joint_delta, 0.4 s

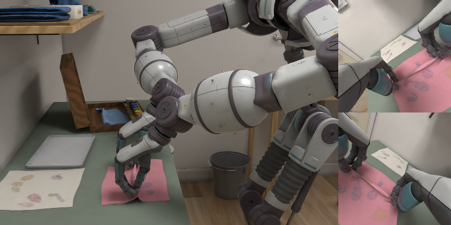R joints 94 8 -107 103 32 -84 106, 582 200 37, 1 0 -100, 100 1 1, 0, tips 23 52 150, 30 69 153, 6 67 152. L joints 62 78 -72 118 34 -44 57, 584 387 37, 0 1 -100, -100 8 0, 0, tips 24 -56 152, 30 -75 153, 6 -63 155. Torso joints 498. Base. Camera 591 1367 553, -10 -95 -29, -99 11 0

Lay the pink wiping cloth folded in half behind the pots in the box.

R523504513522525484497501t502517493i499487495m500498499 L520517511524537479481500t500477490i499509497m500510495
